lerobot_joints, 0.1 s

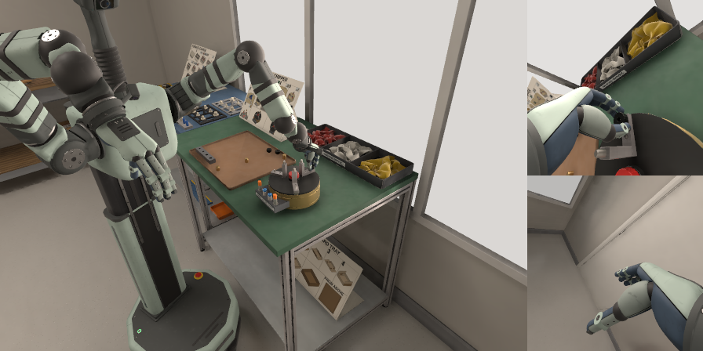R joints 168 24 26 92 45 -35 -29, 525 -250 458, 0 0 -100, 100 0 0, 81, tips 13 -10 103, 18 89 104, 3 89 105, -11 90 102. L joints 126 16 2 100 48 -13 66, 459 428 107, 0 0 -100, 9 -100 0, 18, tips 13 -23 105, 20 -53 106, 5 -55 105, -9 -34 55. Torso joints 799. Base. Camera 979 -505 762, -53 65 -54, 80 59 -7
{"right_j1.pos": 168.3, "right_j2.pos": 24.3, "right_j3.pos": 26.0, "right_j4.pos": 92.2, "right_j5.pos": 44.7, "right_j6.pos": -35.3, "right_j7.pos": -29.0, "right_grip.pos": 100, "right_thumb_x.pos": 12.5, "right_thumb_y.pos": -10.3, "right_thumb_z.pos": 103.3, "right_index_x.pos": 17.7, "right_index_y.pos": 89.0, "right_index_z.pos": 104.3, "right_middle_x.pos": 3.3, "right_middle_y.pos": 89.5, "right_middle_z.pos": 105.3, "right_ring_x.pos": -10.5, "right_ring_y.pos": 89.9, "right_ring_z.pos": 102.2, "left_j1.pos": 125.9, "left_j2.pos": 15.6, "left_j3.pos": 1.6, "left_j4.pos": 100.2, "left_j5.pos": 48.3, "left_j6.pos": -12.7, "left_j7.pos": 66.2, "left_grip.pos": 22, "left_thumb_x.pos": 13.4, "left_thumb_y.pos": -23.4, "left_thumb_z.pos": 104.5, "left_index_x.pos": 19.8, "left_index_y.pos": -52.9, "left_index_z.pos": 105.6, "left_middle_x.pos": 5.2, "left_middle_y.pos": -54.8, "left_middle_z.pos": 105.3, "left_ring_x.pos": -8.6, "left_ring_y.pos": -34.0, "left_ring_z.pos": 54.8, "t1.pos": 798.6, "forward.pos": 0.0, "left.pos": 0.0, "turn_left.pos": 0.0}

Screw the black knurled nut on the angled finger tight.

{"right_j1.pos": 168.3, "right_j2.pos": 24.2, "right_j3.pos": 26.1, "right_j4.pos": 92.3, "right_j5.pos": 44.7, "right_j6.pos": -35.3, "right_j7.pos": -28.9, "right_grip.pos": 100, "right_thumb_x.pos": 12.5, "right_thumb_y.pos": -10.2, "right_thumb_z.pos": 103.3, "right_index_x.pos": 17.8, "right_index_y.pos": 89.0, "right_index_z.pos": 104.3, "right_middle_x.pos": 3.3, "right_middle_y.pos": 89.5, "right_middle_z.pos": 105.3, "right_ring_x.pos": -10.6, "right_ring_y.pos": 89.9, "right_ring_z.pos": 102.2, "left_j1.pos": 131.0, "left_j2.pos": 19.1, "left_j3.pos": -2.3, "left_j4.pos": 110.2, "left_j5.pos": 39.3, "left_j6.pos": 5.5, "left_j7.pos": 49.2, "left_grip.pos": 2, "left_thumb_x.pos": 14.3, "left_thumb_y.pos": -40.7, "left_thumb_z.pos": 98.7, "left_index_x.pos": 18.8, "left_index_y.pos": -46.3, "left_index_z.pos": 102.8, "left_middle_x.pos": 4.7, "left_middle_y.pos": -47.1, "left_middle_z.pos": 101.8, "left_ring_x.pos": -8.6, "left_ring_y.pos": -34.0, "left_ring_z.pos": 52.3, "t1.pos": 798.8, "forward.pos": 0.0, "left.pos": 0.1, "turn_left.pos": 0.0}
